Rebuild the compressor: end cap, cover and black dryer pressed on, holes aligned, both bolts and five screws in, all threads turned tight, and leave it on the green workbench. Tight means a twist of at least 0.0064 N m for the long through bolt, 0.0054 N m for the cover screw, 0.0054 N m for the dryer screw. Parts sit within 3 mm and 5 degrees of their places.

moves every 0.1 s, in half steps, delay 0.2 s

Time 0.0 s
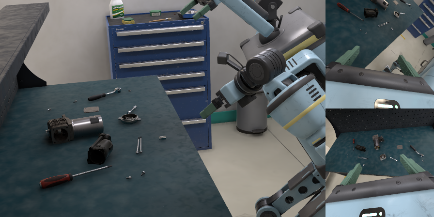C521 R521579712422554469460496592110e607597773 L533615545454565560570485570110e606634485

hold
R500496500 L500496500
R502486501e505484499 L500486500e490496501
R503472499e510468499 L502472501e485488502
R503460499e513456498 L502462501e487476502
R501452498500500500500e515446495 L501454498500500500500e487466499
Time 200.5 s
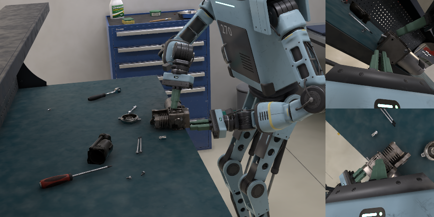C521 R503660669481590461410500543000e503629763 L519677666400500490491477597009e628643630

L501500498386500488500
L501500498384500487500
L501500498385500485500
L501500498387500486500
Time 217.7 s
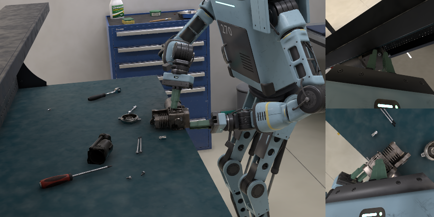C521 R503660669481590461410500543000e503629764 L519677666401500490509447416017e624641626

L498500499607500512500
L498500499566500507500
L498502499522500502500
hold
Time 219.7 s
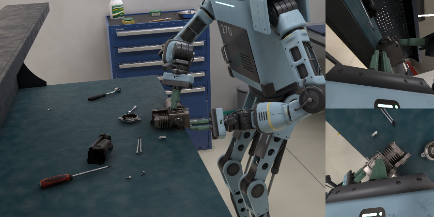C521 R503660669481590461410500543000e503629764 L519677666401500490493430571008e627642629

L501500498387500486500
L501500498385500485500
L501500498384500487500
L501500498386500488500
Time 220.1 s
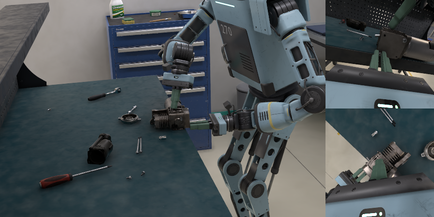C521 R503660669481590461410500543000e503629764 L519677666401500490490520597008e629643631

L501500498387500486500
L501500498387498486500
L500500500402500488510
L500500500480500498509
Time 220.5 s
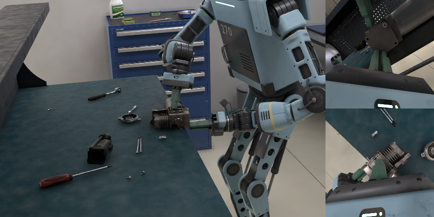C521 R503660669481590461410500543000e503629764 L519677666401500490494582557008e630643633

L500500500568500508500e491496488
L500502500608500514500
L498500499615500515500
L498502499613500514500
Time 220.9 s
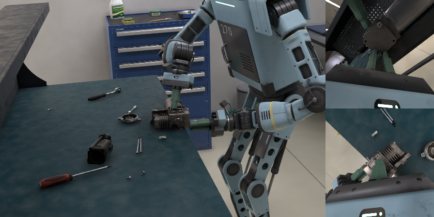C521 R503660669481590461410499543000e503629764 L519677666401499490492571570018e630643632

L498500499613500514500
L499500497615500515500
L498500499615502515500
L498502499613502514500e488496486
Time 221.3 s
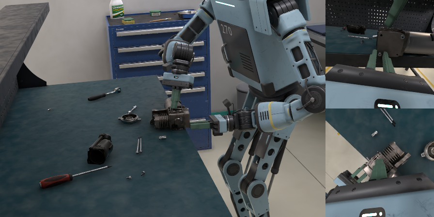C521 R503660669481590461410500543000e503629764 L519677666401499490490492599018e628643631

L499502497613500514500
L498502499615500515500
L500502500615500515500
L498500499613500514500
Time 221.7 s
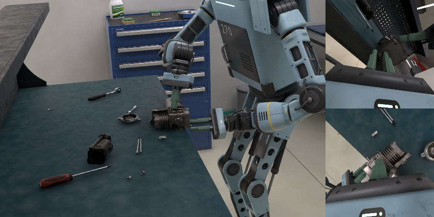C521 R503660669481590461410500543000e503629764 L519677666401499490495419558018e626642628

L498500499613502514500
L498500499615502515500
L498502499616500513500e492498490
L498502499614500512500
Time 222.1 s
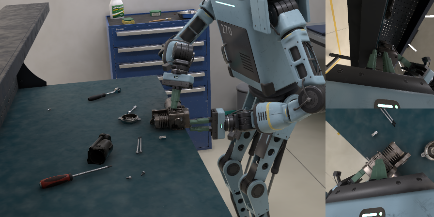C521 R503660669481590461410500543000e503629764 L519677666400499490502401486018e626642628

L498500499613502514500
L500500500615502515500
L501502498615500515500
L498502499613500514500
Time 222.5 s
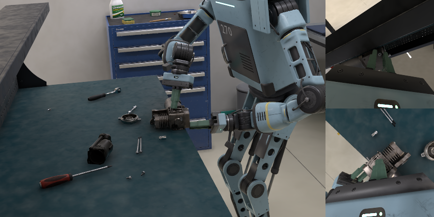C521 R503660669481590461410500543000e503629764 L519677666400499490509457410018e624641626

L498502499605502511500
L498500499566500507500e492496493
L498500499524500503500
hold
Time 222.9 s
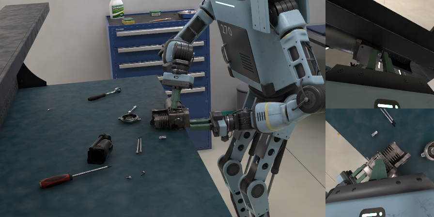C521 R503660669481590461410500543000e503629764 L519677666401500490510527404017e623641625

hold
L499502497450500494482
L499500497402498488500
L500500500387498486500
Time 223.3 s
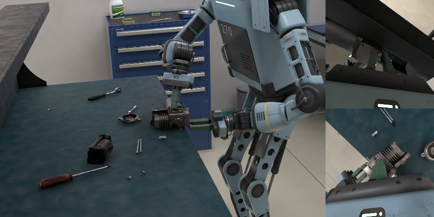C521 R503660669481590461410500543000e503628764 L519677666400500490510514401011e623641625

L501500498387498486500
L501500498385500485500
L501502498385500485500
L501502498387498486500
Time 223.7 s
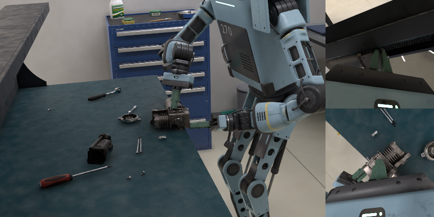C521 R503660669481590461410500543000e503629764 L519677666401499490509442419008e624641626

L501500498387498486500e503502502
L501500498386498483500
L501500498385498485500
L501500498387500486500
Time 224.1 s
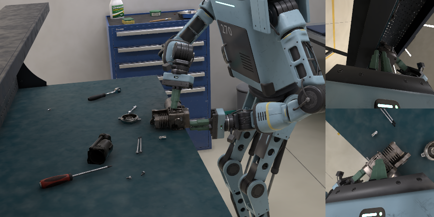C521 R503660669481590461410500543000e503629764 L519677666401500490500400503008e625642627

L501500498387500486500
L501500498387498486500
L501500498387498486500
L501500498385500485500e503500502
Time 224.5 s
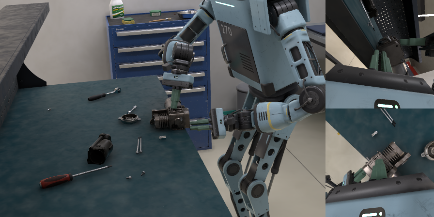C521 R503660669481590461410500543000e503629764 L519677666401500490493430571008e627642629

L501500498385500485500
L501500498387500486500
L501500498387500486500
L501500498385500485500
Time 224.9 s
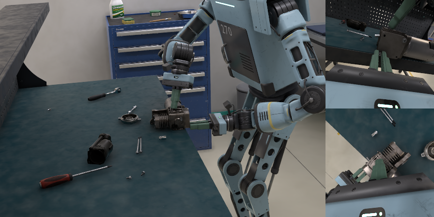C521 R503660669481590461410500543000e503629764 L519677666401500490490520597008e628643630

L501500498385498485500
L501500498387498486500
L501500498402500488510
L501500498482500499509
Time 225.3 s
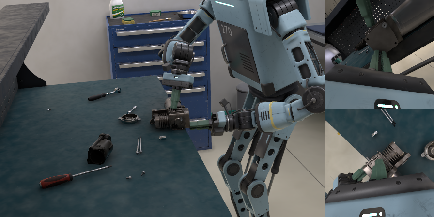C521 R503660669481590461410500543000e503629764 L519677666401500489495588547008e631644633

L501502498568500508500
L498502499607500512500e487496483
L498500499615500515500
L498500499615500515500
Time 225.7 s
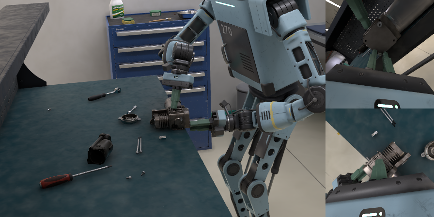C521 R503660669481590461410500543000e503629764 L519677666401500490493572569017e630643632

L498500499613500514500
L500502500613500514500
L500502500615500515500
L498502499614500517500
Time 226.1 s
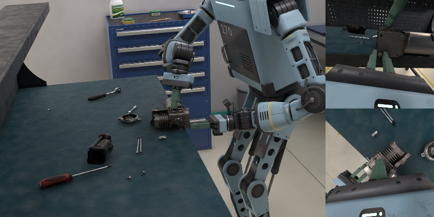C521 R503660669481590461410500543000e503629764 L519677666401500489490493599017e628643630

L498500499612500516500e488496488
L498500499613502514500
L499500497615502515500
L498502499615500515500
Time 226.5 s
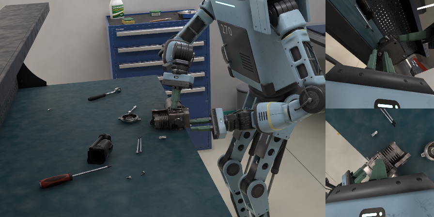C521 R503660669481590461410500543000e503629764 L519677666401499489493426567017e627642629

L498502499615500515500
L498502499615500515500
L498500499613502514500
L498500499613502514500
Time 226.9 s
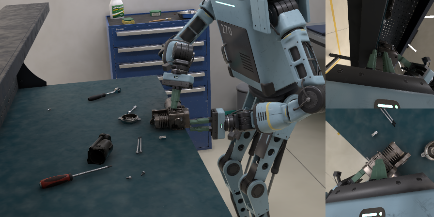C521 R503660669481590461410500543000e503629764 L519677666401499489502401486017e625642628

L499500497615500515500e492498490
L499502497615500515500
L498502499613502514500
L500500500613502514500
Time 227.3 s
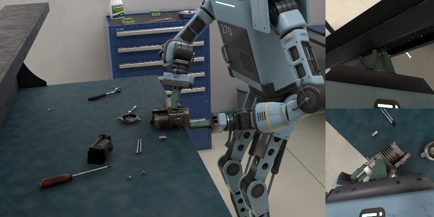C521 R503660669481590461410500543000e503629764 L519677666401499489510457410017e624642626

L500500500607500512500
L498502499568500508500
hold
hold
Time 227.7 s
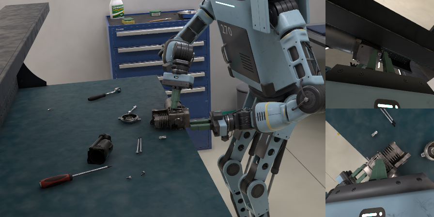C521 R503660669481590461410500543000e503629764 L519677666401500489510527404017e623641625

hold
L498500499452500495482
L498500499405500487500
L500502500388500484500e500500500
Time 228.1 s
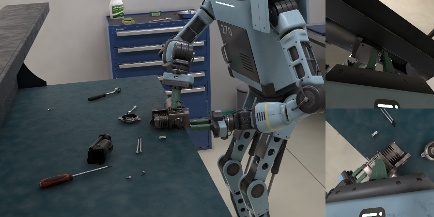C521 R503660669481590461410500543000e503629764 L519677666401500490510523403017e623641625

L500502500387500486500
L500502500387500486500
L498502499387498486500
L499502497385498485500
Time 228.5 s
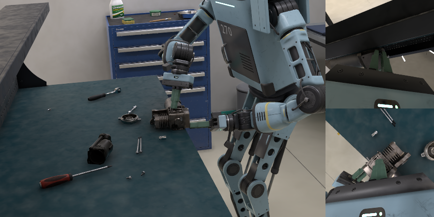C521 R503660669481590461410500543000e503629764 L519677666401499490508434426008e624642626

L499502497385500485500
L501502498385500485500
L501502498387498486500e502500504
L501500498387498486500
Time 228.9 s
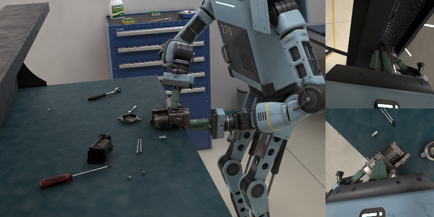C521 R503660669481590461410500543000e503629764 L519677666400499491500400503008e626642627

L501500498387498486500
L501500498387498486500
L501500498387500486500
L501500498387500486500
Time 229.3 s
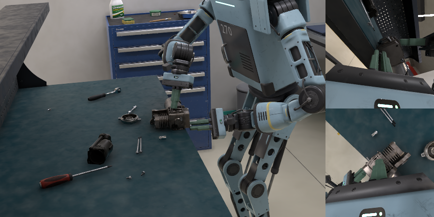C521 R503660669481590461410500543000e503629764 L519677666401500490492438578008e627642629

L501500498384500487500
L501500498384500487500
L501500498387498486500e506502506
L500500500387498486500
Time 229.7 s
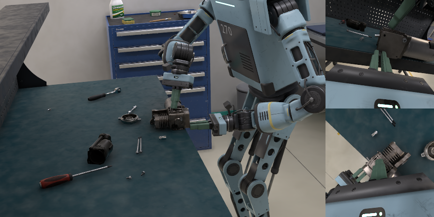C521 R503660669481590461410500543000e503629764 L519677666400500490490521597008e629643631

L500500500387500486500
L500500500387500486500
L502500501402500488510
L502500501480500498509
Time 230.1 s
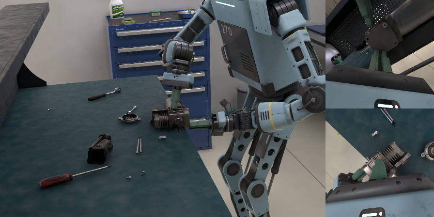C521 R503660669481590461410500543000e503629764 L519677666401499490495588547008e630643633

L498500499568500508500
L497500498608500514500
L499500497615500515500
L499502497613500514500
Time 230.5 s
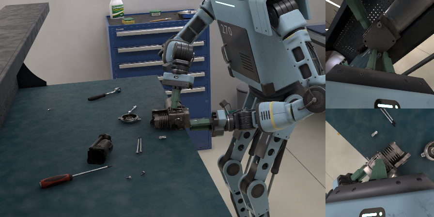C521 R503660669481590461410500543000e503629764 L519677666401500490492571570017e630643632

L498502499613500514500e486496485
L498500499615500515500
L498502499615500515500
L498502499613500514500
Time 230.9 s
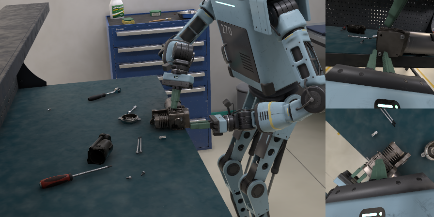C521 R503660669481590461410500543000e503629764 L519677666401500490490492599017e628642630

L498500499613502514500
L498500499615500515500
L500502500615500515500
L500502500615500515500
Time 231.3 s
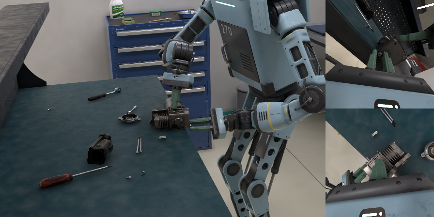C521 R503660669481590461410500543000e503629764 L519677666401500490494419558017e626642628

L498500499613500514500e490498489
L498500499613502514500
L498502499615502515500
L499500497615500515500
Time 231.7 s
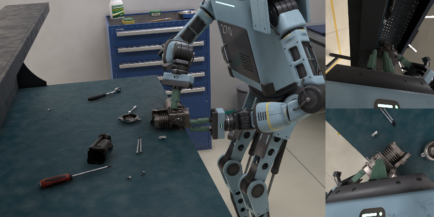C521 R503660669481590461410500543000e503629764 L519677667400499490503403475017e625642627

L498500499613500514500
L498502499613502514500
L498502499615502515500
L498502499616500513500e492496493
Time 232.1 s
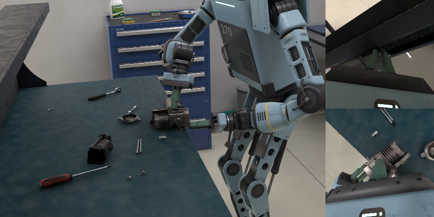C521 R503660669481590461410500543000e503629764 L519677666401499490509447416017e624642626

L498502499607500512500
L499500497565500508500
hold
L500500500503500499500
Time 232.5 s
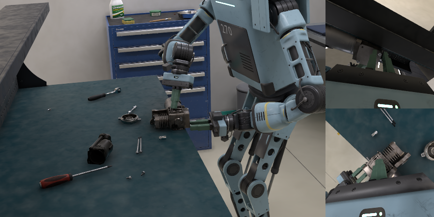C521 R503660669481590461410500543000e503628764 L519677666401499489510527404017e623641625

hold
hold
L497502498452500495482
L498502496404500489500
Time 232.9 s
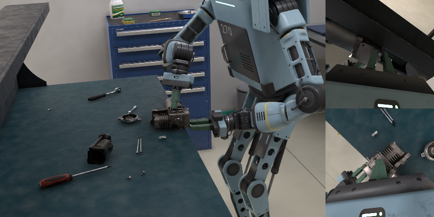C521 R503660669481590461410500543000e503628764 L519677666401500489510528405017e623641625

L498500499388500484500
L498500499388500484500
L498500499387500486500
L498500499386500488500e500502500
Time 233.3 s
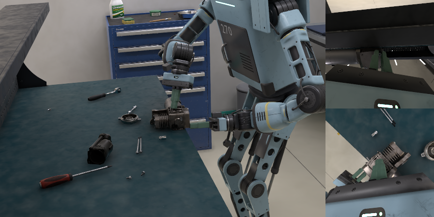C521 R503660669481590461410500543000e503628764 L519677666400500490509452413008e624641626

L498500499387500486500
L499500497385498485500
L499500497384498487500
L499500497386500488500
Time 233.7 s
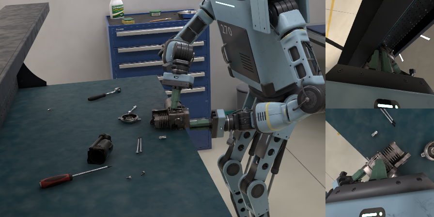C521 R503660669481590461410500543000e503629764 L519677666400500490503405470008e625642626

L499500497387500486500
L499500497387498486500e502500504
L499500497386498488500
L499500497386500488500
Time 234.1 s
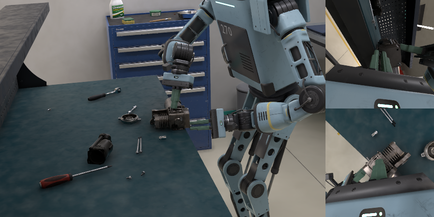C521 R503660669481590461410500543000e503629764 L519677666400500490494422562008e626642628

L499500497387500486500
L499500497387498486500
L499500497384498487500
L499500497384500487500
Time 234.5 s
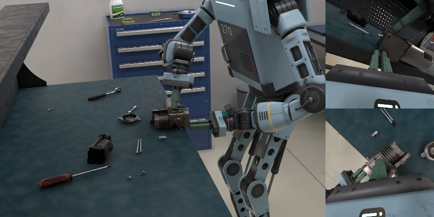C521 R503660669481590461410500543000e503629764 L519677666400500490490498599008e628642630

L501500498387500486500e504502505
L501500498387500486500
L501500498387500486500
L501500498402500488510
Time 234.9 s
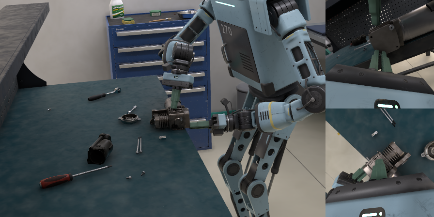C521 R503660669481590461410500543000e503629764 L519677666401500490493568573008e629643631

L501500498480500498509
L501502498567500509500
L498502499606500514500
L498502499613502514500
